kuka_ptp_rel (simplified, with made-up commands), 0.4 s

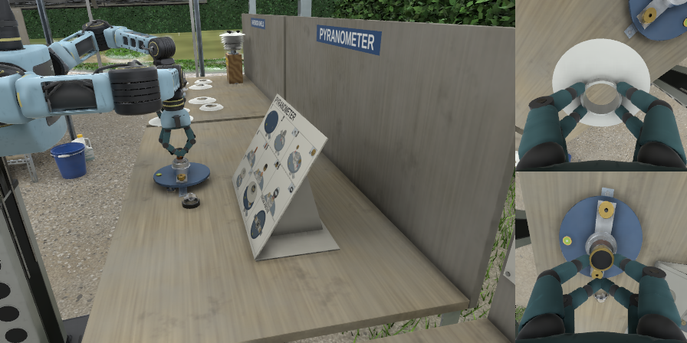R joints 92 19 -96 99 -89 84 -103, 426 -4 108, 1 2 -100, 100 5 1, 25, tips 18 -20 130, 19 21 131, -19 5 126, -19 -5 125. L joints 122 60 -119 117 -77 82 -87, 423 241 166, 0 0 -100, -76 -65 0, 40, tips 20 28 130, 19 -28 131, -19 -28 131, -19 28 131. Torso joints 722. Base. Camera 369 -1072 498, 25 88 -41, 96 -28 -3

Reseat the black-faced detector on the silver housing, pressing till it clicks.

R: PTP_REL {A1 -1.33, A2 -0.09, A3 -1.09, A4 -0.27, A5 -1.46, A6 -1.32, A7 -0.01}
R: GRIP(10.0)
R: SET_ring({ring_x 0.0, ring_y -0.9, ring_z 1.0})
L: GRIP(25.0)
L: SET_index({index_x -1.0, index_y 0.0, index_z 0.0})
L: SET_ring({ring_x -1.0, ring_y 0.0, ring_z 0.0})
